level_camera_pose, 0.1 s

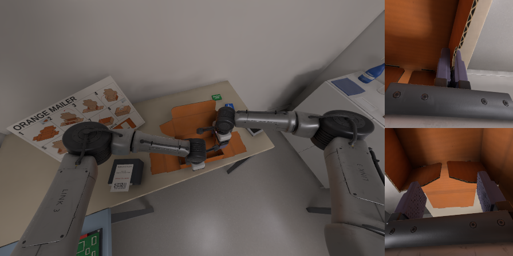R 133 595 279, 1 100 -3, -28 4 96, 80. L 16 632 166, 0 100 -1, 25 -1 -97, 3. Base. Head -9 60. Camera 680, 0 87 50, 100 0 0
R533649320501600497472504596080 L504658291500600499525499403003 B500500500 E500500

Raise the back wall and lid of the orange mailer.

R534652317502600494472506596080 L504658292500600500528500404000
